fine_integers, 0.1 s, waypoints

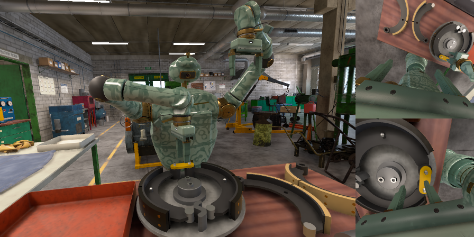R 449 -73 136, 0 0 -100, -97 -26 0, 48. L 407 194 437, 0 0 -100, 17 -98 0, 110. Base. Camera 1017 -167 358, -98 14 -14, 14 99 -4
44871,-7330,13635,-24928,19079,-61,4759,40736,19401,43716,31259,2723,-72,11000,0,0,0

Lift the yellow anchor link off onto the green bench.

41902,-6900,11635,-23210,21232,-38,4759,40794,19371,43657,31278,2581,-59,11000,-43,28,-6
